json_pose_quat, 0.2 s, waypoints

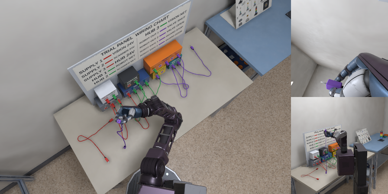R 227 -301 555, 21 83 52, 97 -22 -4, 3, tips 13 28 104, 13 49 105, 5 38 53, -9 36 47, -19 35 43. Base. Camera 85 -105 1322, 7 -38 -92, -99 -16 -1
{"arm": {"position": [0.227, -0.301, 0.555], "rotation": [0.551, -0.393, -0.295, -0.675], "gripper": 0.003, "thumb": [0.013, 0.028, 0.104], "index": [0.013, 0.049, 0.105], "middle": [0.005, 0.038, 0.053], "ring": [-0.009, 0.036, 0.047], "little": [-0.019, 0.035, 0.043]}, "base": [0.000, 0.000, 0.000]}

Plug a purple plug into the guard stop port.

{"arm": {"position": [0.194, -0.344, 0.560], "rotation": [0.488, -0.412, -0.258, -0.725], "gripper": 0.000, "thumb": [0.015, 0.037, 0.102], "index": [0.015, 0.039, 0.101], "middle": [0.005, 0.038, 0.054], "ring": [-0.009, 0.036, 0.048], "little": [-0.018, 0.035, 0.043]}}
